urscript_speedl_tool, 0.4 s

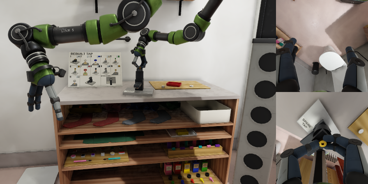R 12 174 1346, 0 100 1, 67 -1 75, 7, tips 0 -14 128, 12 11 129, -12 10 130. L -293 215 595, 0 100 0, 81 0 -58, 126, tips 0 75 145, 12 -74 147, -12 -74 147. Base. Camera 344, 0 24 97, 100 -1 0

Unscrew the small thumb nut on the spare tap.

speedl(in_tool([-0.001, -0.001, 0.000, 0.00, 0.00, -0.72]), a=5) # right
rq_move(245) # right
set_thumb([0.000, -0.006, 0.003]) # right
set_index([0.000, 0.004, 0.002]) # right
set_middle([0.000, 0.005, 0.003]) # right
speedl(in_tool([0.000, 0.000, 0.000, 0.00, 0.00, 0.00]), a=5) # left
rq_move(0) # left
set_thumb([0.000, 0.000, 0.000]) # left
set_index([0.000, 0.000, 0.000]) # left
set_middle([0.000, 0.000, 0.000]) # left
set_base([0.000, 0.000, 0.000])
